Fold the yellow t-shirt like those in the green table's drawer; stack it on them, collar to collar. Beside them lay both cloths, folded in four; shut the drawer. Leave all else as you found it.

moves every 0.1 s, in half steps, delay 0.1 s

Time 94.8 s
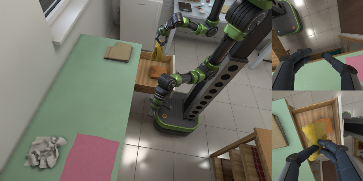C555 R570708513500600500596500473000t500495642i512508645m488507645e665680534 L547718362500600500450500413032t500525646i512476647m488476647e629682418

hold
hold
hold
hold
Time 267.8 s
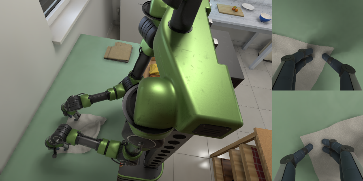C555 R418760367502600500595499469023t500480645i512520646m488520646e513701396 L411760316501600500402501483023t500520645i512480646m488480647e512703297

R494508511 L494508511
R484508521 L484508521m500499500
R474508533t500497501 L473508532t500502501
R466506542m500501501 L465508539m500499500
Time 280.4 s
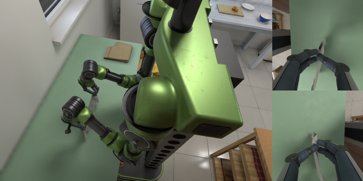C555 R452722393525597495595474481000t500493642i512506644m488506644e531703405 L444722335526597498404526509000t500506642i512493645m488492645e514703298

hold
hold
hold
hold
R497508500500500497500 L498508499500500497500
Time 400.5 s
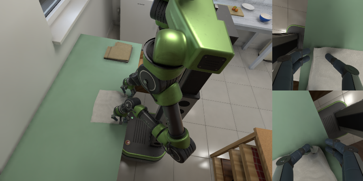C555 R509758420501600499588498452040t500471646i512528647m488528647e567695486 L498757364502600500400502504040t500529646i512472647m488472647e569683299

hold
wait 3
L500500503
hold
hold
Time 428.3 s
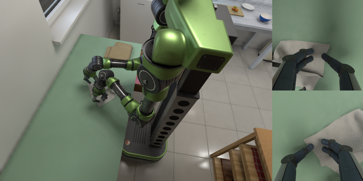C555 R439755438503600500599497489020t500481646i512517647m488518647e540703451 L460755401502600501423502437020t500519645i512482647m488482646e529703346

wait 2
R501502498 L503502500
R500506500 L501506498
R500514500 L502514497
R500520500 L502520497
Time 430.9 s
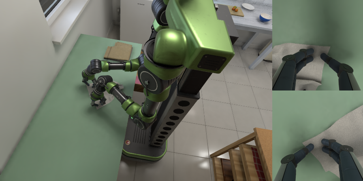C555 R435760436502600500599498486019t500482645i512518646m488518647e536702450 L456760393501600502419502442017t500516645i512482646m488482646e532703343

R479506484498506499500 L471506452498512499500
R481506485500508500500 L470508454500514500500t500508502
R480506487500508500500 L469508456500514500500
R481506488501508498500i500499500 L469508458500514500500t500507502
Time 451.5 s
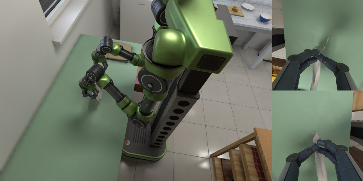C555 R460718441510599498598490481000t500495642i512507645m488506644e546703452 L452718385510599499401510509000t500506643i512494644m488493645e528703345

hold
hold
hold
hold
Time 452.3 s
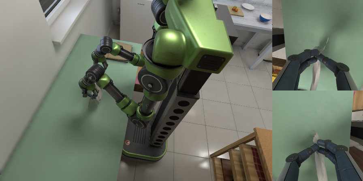C555 R459718441510599498598490481000t500495642i512507645m488506644e544703452 L451718385510599499401510509000t500506643i512494644m488493645e528703346

R452498503502502504500 L452498503
R444498505501502506500 L444496505501498506500
R441496505501500506500 L441498505
R441498505501500506500 L441496505501500506500
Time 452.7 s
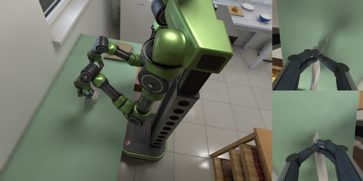C555 R450718442508600498598492480000t500495642i512507645m488506644e538703451 L442718386508600500401508508000t500506643i512494644m488493645e522703349

R441498505501500506500 L441498505501500506500
R441498505501502506500 L441498505500500507500
R441496505501502506500 L441498505501498506500
R441498505501502506500 L441498505501498506500
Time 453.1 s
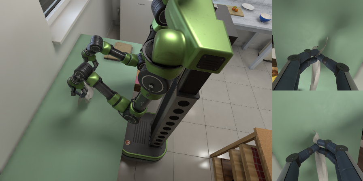C555 R441718443505600499598494479000t500495642i512507645m488506644e531702450 L432718386506600500401506508000t500506643i512494644m488493645e515701351

R441498505502502507500 L440496506501498506500
R441500505503500510500 L441500505500500510500
R441502505503500515500 L441502505501500516500
R442504506504500518500 L444506505501500518500
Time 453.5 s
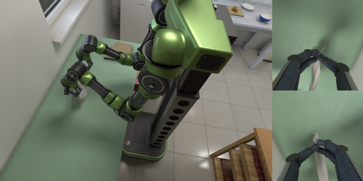C555 R430718444501600500598499479000t500495642i512507645m488506644e524700450 L422718387501600500400501508000t500506643i512494644m488493645e510700354

R445508506504500521500 L445508506501500521500
R449508504505500519500 L448508505503500520500
R454508505504500518500 L454508505501500518500i500510495
R462506504502500514500 L462506504502500514500
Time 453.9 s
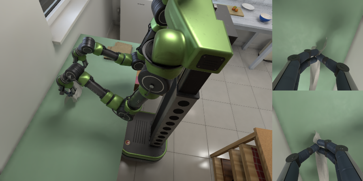C555 R421720445491600502597509479000t500495642i512507645m488506644e523700450 L413720388491600501401491508000t500506642i512494644m488493645e508700354

R472504501501500511500 L472504504501500511500
R484502501 L483502502
hold
L500498500500500503500
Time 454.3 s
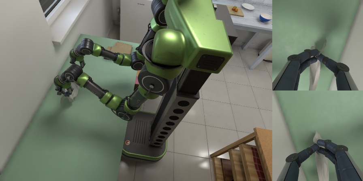C555 R417720445486599503597514479000t500495642i512507645m488506644e522699450 L409720389487599501401487508000t500505642i512494644m488493645e508699354

hold
hold
hold
hold
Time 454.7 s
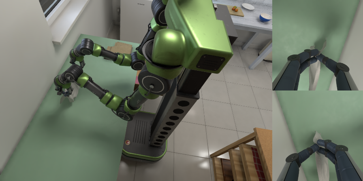C555 R417720445486599503597514479000t500495642i512507645m488506644e522700450 L409720389486599501401486508000t500505642i512494644m488493645e508700354

hold
R503504500500500503500 L503504500500500503500
R504510501501500506500 L506512499501500506500
R509520502503500510500 L509520502500500510500
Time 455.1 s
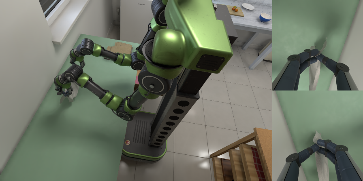C555 R417721445485599503597515479000t500495642i512507645m488506644e523700450 L409721389485599502401485508000t500505642i512494644m488493645e509700354

R513528503503500515500 L513528503501500516500
R518532503504500518500 L518532503501500518500
R520532503504500518500 L520532503501500518500
R525528504503500515500 L525528504501500516500
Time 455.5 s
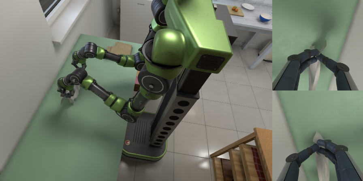C555 R419726446477597505595524479000t500495642i512507645m488506644e531702450 L411726389476597502403476508000t500505642i512494644m488493645e516702351

R529524505503500512500 L529524505502500514500
R536520505503500512500 L536520505501500511500
R542516504503500510500 L542516504501500508500
R548514504501500508500 L548514504501500508500
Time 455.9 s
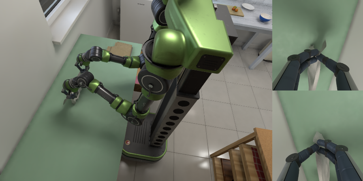C555 R424729446470595507593530480000t500495642i512507645m488506644e540703452 L416729390470595502405470507000t500505642i512494644m488493645e523703348

R550512503501500508500 L550514503501500508500
R550514503501500508500 L550514503501500508500
R552516502502500507500 L550514503501500508500
R547518501502500507500 L547518501
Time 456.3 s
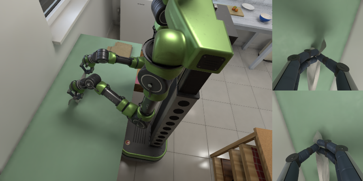C555 R432732447466594507592534480000t500495642i512507645m488506644e550703453 L423732391466594503406465507000t500505642i512494644m488493645e531703344

R544520499 L545522497501500506500
R542524497 L544524496
R541526496500500503500 L542526494
R541528496500500503500 L541528496500500503500
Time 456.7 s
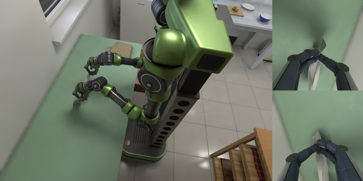C555 R438735447464593508591536480000t500495642i512507645m488506644e558703455 L430735390463593503407463507000t500505642i512494644m488493645e538703339

R541530496 L539528495
R541530496500500503500 L541530496500500503500
R541530496500500503500 L539530495500500503500
R539532495500500503500 L538532496
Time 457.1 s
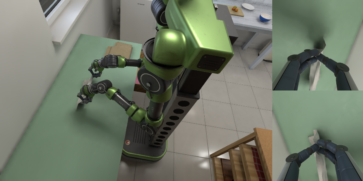C555 R445740446463592508590538480000t500495642i512507645m488506644e565701457 L436740390462592503408462507000t500505642i512494644m488493645e543702335

R536534495500500503500 L536534495500500503500
R534536496500500503500 L534534496
R531536496500500503500 L532536494500500503500
R531538496 L531538496
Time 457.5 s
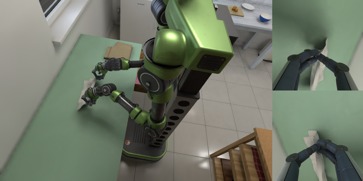C555 R450746445461592508590539480000t500495642i512507645m488506644e571700459 L442746389461592503408461507000t500505642i512494644m488493645e546701331

R529538495500500503500 L529540495
R529538495 L528540496499500502500
R528540496 L528540496
R528536496 L528536496
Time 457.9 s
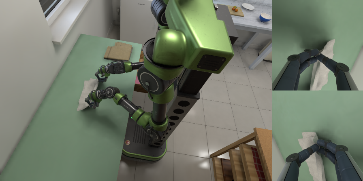C555 R454752445460591508589540480000t500495642i512507645m488506644e574699461 L446752388460592503409460507000t500505642i512494644m488493645e549700328

R524532495 L525532497
R521526496 L520524497502500501500
R514518498 L514518498
R510510500 L510510497
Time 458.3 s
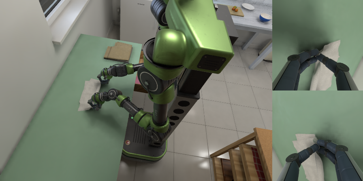C555 R458757444460591509589541480000t500495642i512507645m488506644e576698462 L449757388459591503409459507000t500505642i512494644m488493645e550700326

hold
R503502500
hold
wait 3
R510498500499500492500t500511495i500490496m500490496 L511500499499500492500t500488494i500509496m500511495
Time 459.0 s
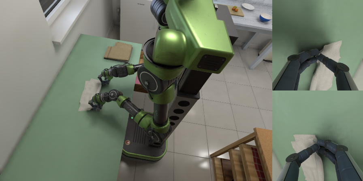C555 R458757444460591508589541480000t500495642i512507645m488506644e577698462 L450757388459591504409459507000t500505642i512494644m488493645e550700326

R518498499498500483500t500503499i500497499m500498499 L518500499498500483500t500497498i500502499m500503498
R521498499495500476500t500492502i500506501m500507501 L524498498498500476500t500508502i500492502m500494501
R520500497495500474500t500489503i500508502m500509502 L521498499498500473500t500511503i500491502m500492502
R518498496494500472500t500483504i500514502m500515502 L518498499498500470500t500517503i500486502m500487502
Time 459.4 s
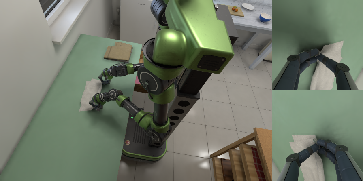C555 R461757444468595507592533480000t500492643i512509645m488508645e576698461 L453757388467595503406467507000t500508643i512491645m488491645e550700327

R516500495494500472500t500492502i500507501m500507501 L516498499498500470500t500508502i500493501m500493501
R518498496494500475500t500492500i500508500m500508500 L516500499497502475500t500508501i500492501m500492501
R518498496495498481500t500497500i500503500m500503500 L517500498497502480500i500496500m500496500
R518498496497500488500t500494500i500507500m500507500 L520500497500500487500t500506500i500493500m500493500
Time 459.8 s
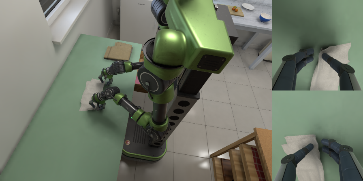C555 R464758443482598504596518479023t500479645i512519647m488519646e573699460 L455757387482598501402482507023t500521646i512481647m488481647e548701329

R520500497i500505500 L520500497i500495500
R520500497m500504500 L520500497
R516498499t500498500 L517498498
R508488499500500497500 L511488499500500497500t500501500
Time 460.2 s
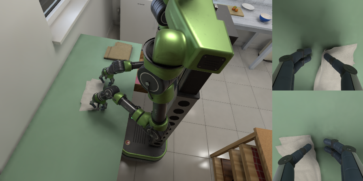C555 R467758443486599503597514479033t500475646i512525647m488525647e575699460 L458758387486599501401486507033t500525646i512475647m488475647e549700328

R503476500498500493500t500501500i500499500 L506476499499500494500t500499500i500501500m500501500
R498464499497500490500t500505499i500497499m500497499 L497464500499500489500t500495499i500504499m500504499
R492456501497500488500t500502500i500498500m500498500 L490456500498500486500t500498500i500502500m500502500
R480458503499500489500t500505498i500496499m500496499 L478458499500500487500t500496499i500504499m500504499
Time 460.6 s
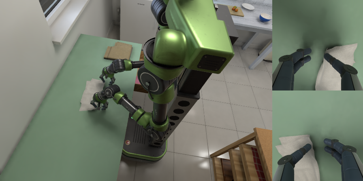C555 R467754443490599502597511479030t500476645i512524646m488524646e573700459 L459754387490599501401490507030t500524645i512477646m488477646e548701330

R469462504499500489500t500499500i500500501m500500501 L467462500500500490500t500501500i500499500m500500501
R457468507 L454468500500500493500i500499500
R448470508498500493500 L446470501499500494500m500499500
R440474509499500494500 L439474501499500494500
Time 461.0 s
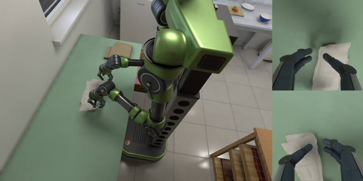C555 R462748444495600501598505478029t500477645i512523647m488523647e565702456 L454748387495600501400495507029t500523645i512477646m488477647e543702336

R435476508499500494500 L434476500499500494500
R435480508499500494500i500500499 L434480500499500494500
R440482509 L439482501
R450488507500500497500 L450488499500500497500
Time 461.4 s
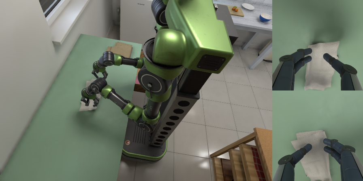C555 R452745445499600500598501478030t500476645i512523647m488524647e553703454 L443745387499600501400499507030t500524645i512477646m488477646e534703342

R462490506 L462490501
R478494503 L477494500
hold
hold
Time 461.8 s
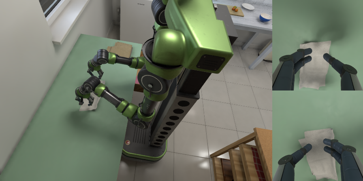C555 R446743446500600500598500478030t500476645i512523646m488524647e547703453 L437743387500600500400500507030t500524645i512477646m488477646e529703345

hold
hold
R496502499500500497500 L498502496500500497500
R486504499498502493500 L495506496499500494500
R476510499497502490500 L490512493499500489500
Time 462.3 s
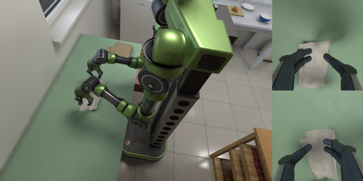C555 R445744446500600500598500478030t500476645i512523646m488524647e546703453 L437743387500600500400500507030t500524645i512477646m488477646e529703345

R468514498495504486500 L489516491498500486500
R464520498497504485500 L487520490499500484500
R464522498495504484500 L487522490499498484500
R466524499497504485500 L489524489499498484500
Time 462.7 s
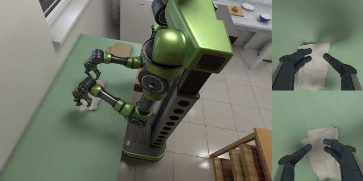C555 R440746446508600498597492477030t500476645i512523646m488524647e537702452 L435746386508600500401508507030t500524645i512477646m488477646e524703347

R468524498497506485500 L490524490498498483500
R471526498497506485500 L492526491498498483500
R474526498495506484500 L490528493498498483500
R478528499495504486500 L494530495499500484500
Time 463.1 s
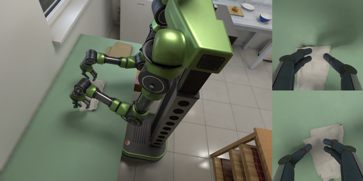C555 R435750445517599496595483474030t500476645i512523646m488524647e527701451 L433750384517599499402517506030t500524645i512477646m488477646e519702349

R486530499497504488500 L495532496500500487500
R493532500 L497532498
R497534500 L500532497
R500528500 L501526498
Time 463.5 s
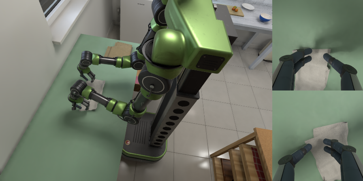C555 R433756445523597494593476473030t500476645i512523646m488524647e522700451 L432756383524597499403524506030t500524645i512477646m488477646e516702350

R502522501 L503522500
hold
hold
R503506500
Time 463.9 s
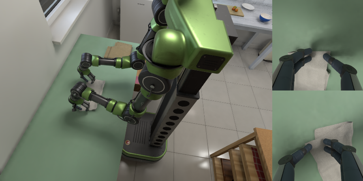C555 R432759445523597494593476472029t500477645i512523646m488524647e522700451 L432759383524597499403524506029t500523645i512477646m488477646e516702350

Rt500498501 Lt500502501
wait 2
R504504501t500497502 L503504502t500503501
R508504503t500496502 L502504504t500504502
R508504506 L500504507
R511504509t500495502 L498504509
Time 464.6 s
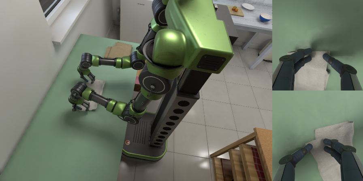C555 R432758445522597494593477473029t500478645i512523646m488524647e523700451 L432759384523597499403523506028t500522645i512477646m488477646e516702350

R511506511 L499506512t500505502
R513506513t500495501 L497506513t500506502
R515506514 L497506513t500507502
R515506514 L497506513
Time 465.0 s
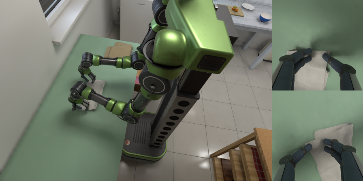C555 R433758447522597494593477473030t500476646i512523646m488524647e524700451 L431759385523597499403523506027t500521645i512477646m488477646e514701351

R517506513 L497506513t500508502
R517506513500500497500t500496501 L496506515
R519506515 L496506515t500509502
R519506515t500497501 L496506515
